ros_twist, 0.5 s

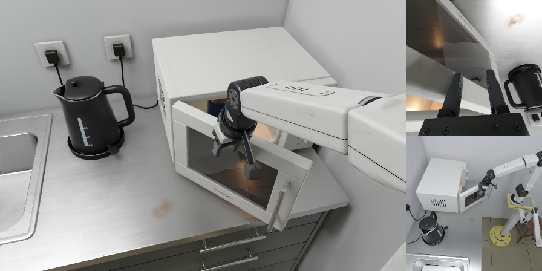R 483 58 253, 29 4 -96, -16 99 0, 32. Camera 70 226 724, 69 -19 -70, -25 -97 2

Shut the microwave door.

twist: {linear: {x: 0.083, y: -0.165, z: -0.002}, angular: {x: 0.02, y: -0.30, z: -0.42}}
gripper: {position: 0.032}
